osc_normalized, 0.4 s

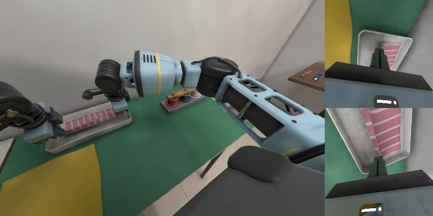R 636 -66 809, 34 1 -94, 94 -2 34, 2. L 634 156 809, 34 0 -94, 94 -1 34, 2. Base. Camera 235 -43 1146, 64 -39 -67, -52 -85 0

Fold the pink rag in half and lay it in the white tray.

[-0.100, 0.000, -0.135, -0.012, 0.004, -0.001, 1.00, -0.102, -0.003, -0.138, 0.000, 0.000, 0.000, 0.98, 0.000, 0.000, 0.000]
